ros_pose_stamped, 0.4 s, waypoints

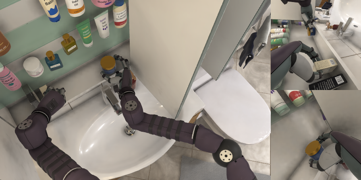R 613 518 36, 37 86 -36, 92 -39 0, 78, tips 15 24 140, 22 117 139, 4 118 141, -9 29 61, -21 30 57. L 434 701 70, 50 56 -66, -75 67 1, 26, tips 15 -20 140, 24 -60 141, 7 -61 140, -9 -32 67, -22 -32 61. Camera 80 287 1097, 40 8 -91, 20 -98 0
right_pose: {position: {x: 0.6134, y: 0.5178, z: 0.0358}, orientation: {x: -0.688, y: -0.456, z: -0.472, w: 0.311}}
right_gripper: {position: 0.0783}
right_thumb: {thumb_x: 0.0154, thumb_y: 0.0242, thumb_z: 0.1397}
right_index: {index_x: 0.0220, index_y: 0.1170, index_z: 0.1387}
right_middle: {middle_x: 0.0039, middle_y: 0.1180, middle_z: 0.1407}
right_ring: {ring_x: -0.0091, ring_y: 0.0294, ring_z: 0.0612}
right_little: {little_x: -0.0212, little_y: 0.0301, little_z: 0.0566}
left_pose: {position: {x: 0.4345, y: 0.7013, z: 0.0701}, orientation: {x: -0.371, y: 0.833, z: 0.171, w: 0.374}}
left_gripper: {position: 0.0255}
left_thumb: {thumb_x: 0.0147, thumb_y: -0.0199, thumb_z: 0.1398}
left_index: {index_x: 0.0237, index_y: -0.0599, index_z: 0.1410}
left_middle: {middle_x: 0.0066, middle_y: -0.0608, middle_z: 0.1403}
left_ring: {ring_x: -0.0088, ring_y: -0.0323, ring_z: 0.0672}
left_little: {little_x: -0.0223, little_y: -0.0320, little_z: 0.0606}

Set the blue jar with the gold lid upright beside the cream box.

right_pose: {position: {x: 0.6131, y: 0.5181, z: 0.0359}, orientation: {x: -0.689, y: -0.456, z: -0.469, w: 0.311}}
right_gripper: {position: 0.0745}
right_thumb: {thumb_x: 0.0154, thumb_y: 0.0292, thumb_z: 0.1392}
right_index: {index_x: 0.0215, index_y: 0.1131, index_z: 0.1397}
right_middle: {middle_x: 0.0039, middle_y: 0.1140, middle_z: 0.1412}
right_ring: {ring_x: -0.0087, ring_y: 0.0281, ring_z: 0.0620}
right_little: {little_x: -0.0213, little_y: 0.0295, little_z: 0.0572}
left_pose: {position: {x: 0.4339, y: 0.7013, z: 0.0699}, orientation: {x: -0.372, y: 0.832, z: 0.167, w: 0.377}}
left_gripper: {position: 0.0105}
left_thumb: {thumb_x: 0.0167, thumb_y: -0.0371, thumb_z: 0.1357}
left_index: {index_x: 0.0228, index_y: -0.0508, index_z: 0.1379}
left_middle: {middle_x: 0.0057, middle_y: -0.0518, middle_z: 0.1373}
left_ring: {ring_x: -0.0088, ring_y: -0.0333, ring_z: 0.0625}
left_little: {little_x: -0.0223, little_y: -0.0336, little_z: 0.0558}
